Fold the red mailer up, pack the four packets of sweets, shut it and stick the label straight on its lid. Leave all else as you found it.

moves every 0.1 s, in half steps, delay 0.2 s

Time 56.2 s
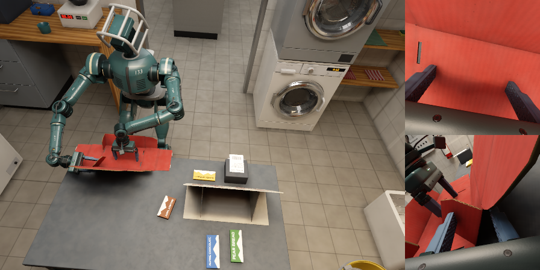C550 R374784430598519500496521402052e312752501 L406795448499599485400500505109e474729484

R519496503475502489486
R518492507488502490500e491508508
R512494510497500492479
R507496511
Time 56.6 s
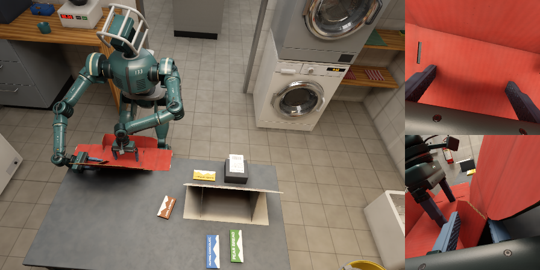C550 R378783431599510496496500400036e311756504 L406795448499599485400500505109e474729484

R504502511501500498482
R501502511
R499504510500500500494
R500504503500502500495
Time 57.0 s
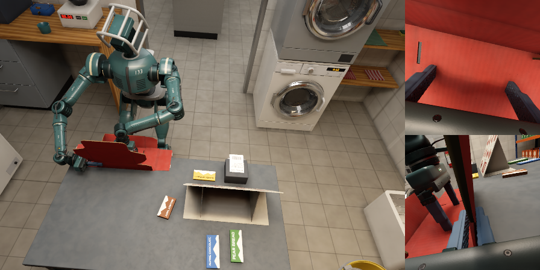C550 R380782434600507496496500400011e308756506 L406795448499599485400500505109e474729484

R500504497500502500495
hold
R501506496500494500500
R501508496498480499500
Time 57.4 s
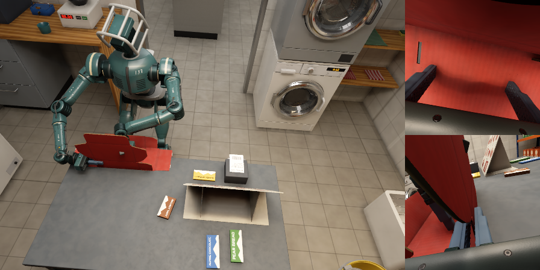C550 R380782435600507497497500400009e307756507 L406795448499599485400500505109e474729484

R501510498497476500500
R501510498497486503500
hold
hold
